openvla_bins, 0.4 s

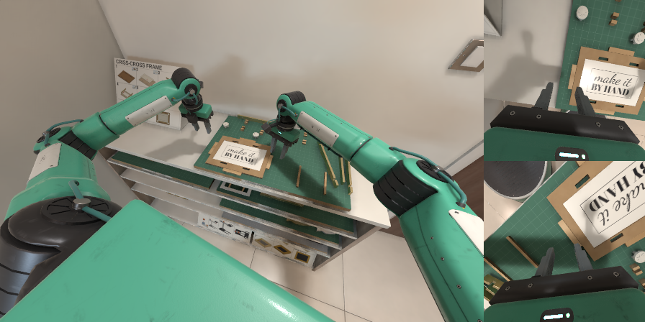R 145 -34 705, -7 73 68, -69 -53 50, 40. L -161 -132 716, 6 52 85, 94 25 -22, 45. Base. Camera 1376, 0 -67 -74

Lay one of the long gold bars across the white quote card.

157 125 124 120 173 204 93 87 83 81 174 141 116 121 128 128 128
